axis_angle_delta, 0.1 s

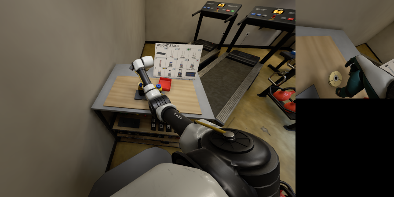R 682 -309 977, -1 0 -100, 99 -10 -1, 48, tips 14 4 124, 15 90 125, 7 44 74, -10 40 66, -22 39 59. Base. Head -28 49. Camera 66 -40 1506, 57 -31 -77, -47 -88 0

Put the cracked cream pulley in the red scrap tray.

position: 0.3 -0.1 -1.9; rotation: -0.06 -0.13 -0.99 3.0; gripper: 4.8; thumb: 0.0 0.0 0.0; index: 0.0 0.0 0.0; middle: 0.0 0.0 0.0; ring: 0.0 0.0 0.0; little: 0.0 0.0 -0.1
base: 0.0 0.0 0.0
